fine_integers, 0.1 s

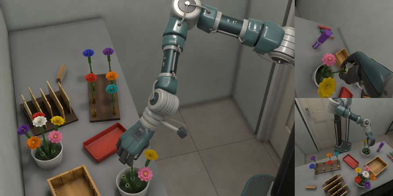R 527 -480 178, -1 -21 -98, 97 -25 4, 13, tips 15 33 124, 21 60 125, 4 61 126, -13 56 122, -28 57 109. Base. Camera 1273 -33 1318, -63 -33 -71, -46 89 0
52686,-47996,17828,23594,18087,-2049,1263,1502,3313,12418,2094,6041,12537,401,6110,12562,-1278,5551,12195,-2803,5661,10918,0,0,0

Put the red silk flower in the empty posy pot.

52620,-47985,19040,23599,18091,-2060,3256,1502,2013,12418,2094,7341,12537,401,7310,12562,-1278,7051,12195,-2803,7161,10918,-9,-5,3
